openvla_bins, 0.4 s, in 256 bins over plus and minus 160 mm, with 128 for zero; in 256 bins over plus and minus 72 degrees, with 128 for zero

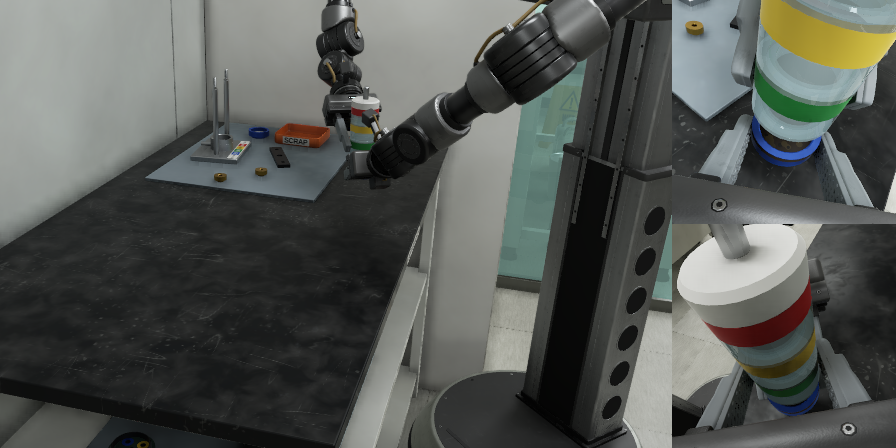R 53 -159 1472, 21 80 -57, -96 7 -27, 53. L 55 -101 1486, -26 12 96, 96 -7 27, 53. Base. Camera 1348, 4 -92 -39

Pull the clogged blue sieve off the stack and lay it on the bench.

127 127 130 128 128 128 104 128 128 126 128 128 128 103 128 128 128
